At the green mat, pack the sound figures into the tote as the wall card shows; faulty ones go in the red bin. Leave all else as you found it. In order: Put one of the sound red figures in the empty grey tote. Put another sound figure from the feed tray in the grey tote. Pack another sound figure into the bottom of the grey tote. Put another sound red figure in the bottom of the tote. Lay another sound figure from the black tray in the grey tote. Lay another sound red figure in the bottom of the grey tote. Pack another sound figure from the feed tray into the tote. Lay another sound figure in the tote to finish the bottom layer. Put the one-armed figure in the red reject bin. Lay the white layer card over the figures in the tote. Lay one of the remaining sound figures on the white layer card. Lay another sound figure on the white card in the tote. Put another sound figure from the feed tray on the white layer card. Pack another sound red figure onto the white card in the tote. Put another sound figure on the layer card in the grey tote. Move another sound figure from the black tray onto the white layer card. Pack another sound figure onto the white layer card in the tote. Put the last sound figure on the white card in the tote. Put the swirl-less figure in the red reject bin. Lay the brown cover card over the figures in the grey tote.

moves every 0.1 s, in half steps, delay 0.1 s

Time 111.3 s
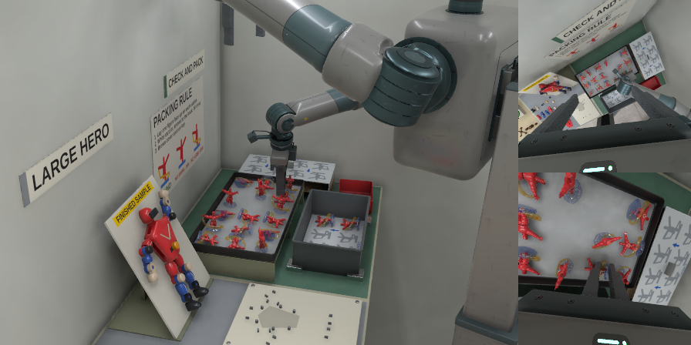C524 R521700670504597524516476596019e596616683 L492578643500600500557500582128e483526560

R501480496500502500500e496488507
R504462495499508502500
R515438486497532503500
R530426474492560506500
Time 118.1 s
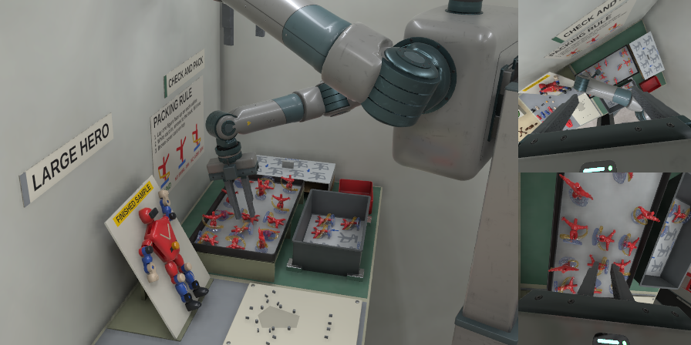C524 R495695618524597497596476486029e556618654 L492578643500600500557500582128e483526560

hold
R503508499
hold
hold
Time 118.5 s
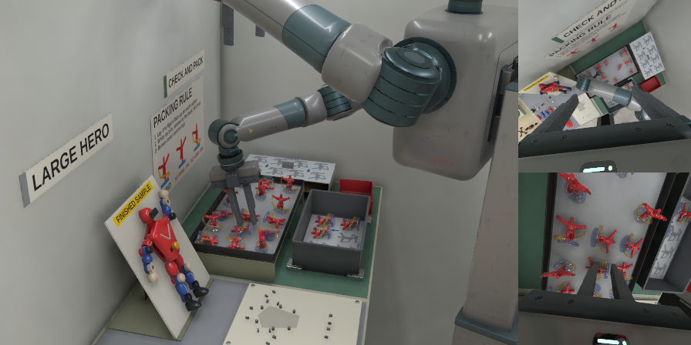C524 R496700618523597497596476486029e557620653 L492578643500600500557500582128e483526560

hold
R503498499500500500485
hold
hold
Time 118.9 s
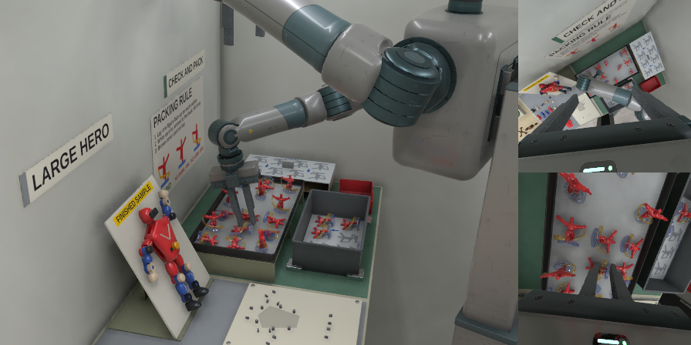C524 R496700618523597497596476486020e557620653 L492578643500600500557500582128e483526560

hold
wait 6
R504482499
R509466499
R528442505
